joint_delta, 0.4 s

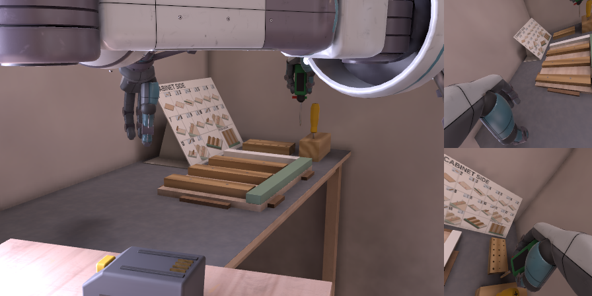R joints 125 82 -101 108 65 -61 41, 695 -526 1096, 3 -6 -100, 99 -15 4, 36, tips 5 29 151, 32 78 153, 7 92 155. L joints 113 83 -92 138 68 -58 37, 532 278 1064, 0 0 -100, -91 40 0, 60, tips 21 -18 154, 29 -98 155, 6 -98 154. Torso joints 486. Base. Camera -310 905 1259, 68 -70 -21, -72 -70 0

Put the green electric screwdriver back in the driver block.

R472544519458481509494485t509532492i498483494m500484495 L499500499499500501499499t501500500i500500500m500500500 B500500500
